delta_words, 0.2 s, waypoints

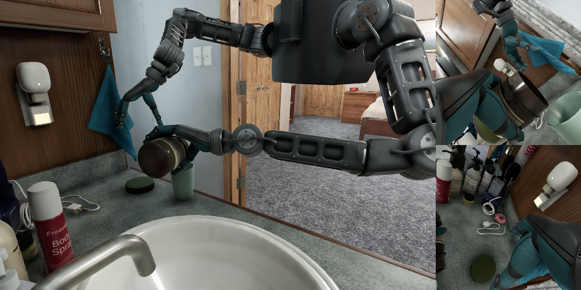R -238 156 746, 0 100 0, -95 0 -32, 96, tips 15 -12 123, 21 105 125, 4 106 125, -13 107 121. L -142 215 613, -76 64 4, 61 74 -28, 85, tips 15 0 125, 21 -102 125, 4 -98 126, -13 -99 122. Base. Camera 371, -1 29 96, 100 2 0

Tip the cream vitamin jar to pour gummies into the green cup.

R right 0t499500500i500501500m500501500r500500501 L left 12 down 4 near 3 tipaway 9 tipright 3 close 15t500455495i500514503m500514500r500508501 B500500500
